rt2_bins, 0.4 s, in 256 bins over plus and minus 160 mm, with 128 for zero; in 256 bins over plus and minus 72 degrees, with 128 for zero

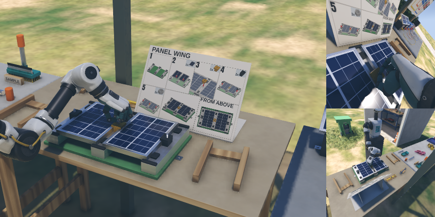R 550 -401 77, 0 1 -100, 45 -89 -1, 2, tips 18 34 106, 19 58 108, 6 45 63, -10 43 56, -22 42 51. Base. Camera -528 -1087 811, 80 38 -47, 44 -90 2

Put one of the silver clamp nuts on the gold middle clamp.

0 128 128 128 128 128 119 232 128 119 130 127 139 131 128 128 128 128 128 128 128 128 129 128 128 128
